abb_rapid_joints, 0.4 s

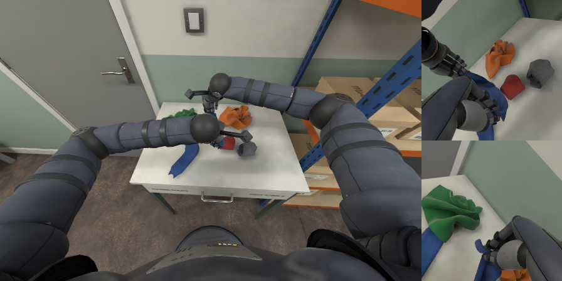R joints 83 24 -87 86 -127 66 -123, 640 -37 966, 1 1 -100, 98 21 1, 0, tips 14 41 125, 22 52 126, 2 50 125, -13 47 122, -28 49 109. L joints 71 15 -81 116 38 -92 75, 456 -63 966, 2 -1 -100, -95 31 -3, 0, tips 14 -39 125, 22 -51 126, 4 -50 125, -13 -47 122, -28 -49 109. Torso joints 703. Base. Head -5 52. Camera 125 -7 1407, 61 -5 -79, -9 -100 0
T_ROB_R: MoveAbsJ [82.9,23.8,-87.3,86.2,-127.0,66.4,-123.1], vmax, fine, tool0;
T_ROB_R: g_MoveTo 0.0;
T_ROB_R: Set_thumb [14.2,40.6,125.3];
T_ROB_R: Set_index [22.1,51.9,126.2];
T_ROB_R: Set_middle [1.6,49.7,125.4];
T_ROB_R: Set_ring [-12.7,46.6,122.0];
T_ROB_R: Set_little [-28.1,49.4,109.5];
T_ROB_L: MoveAbsJ [71.4,15.0,-80.8,115.6,37.5,-92.3,74.9], vmax, fine, tool0;
T_ROB_L: g_MoveTo 0.0;
T_ROB_L: Set_thumb [13.9,-38.6,125.1];
T_ROB_L: Set_index [21.8,-51.4,126.0];
T_ROB_L: Set_middle [3.6,-50.1,125.4];
T_ROB_L: Set_ring [-12.6,-47.2,121.5];
T_ROB_L: Set_little [-27.9,-49.3,109.0];
Set_torso [702.8];
Set_base [0.0,0.0,0.0];
Set_head [-5.0,52.0];

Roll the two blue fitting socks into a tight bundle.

T_ROB_R: MoveAbsJ [82.9,19.5,-88.0,85.5,-129.6,70.5,-116.3], vmax, fine, tool0;
T_ROB_R: Set_thumb [20.3,79.9,103.8];
T_ROB_R: Set_index [18.8,28.9,115.1];
T_ROB_R: Set_middle [4.5,39.9,120.3];
T_ROB_R: Set_little [-28.0,49.4,109.5];
T_ROB_L: MoveAbsJ [70.9,24.7,-80.9,123.2,39.0,-87.9,71.3], vmax, fine, tool0;
T_ROB_L: Set_thumb [20.5,-77.8,103.8];
T_ROB_L: Set_index [18.4,-28.6,115.0];
T_ROB_L: Set_middle [5.2,-39.1,120.2];
T_ROB_L: Set_little [-27.8,-49.2,109.0];
Set_head [-4.9,52.0];
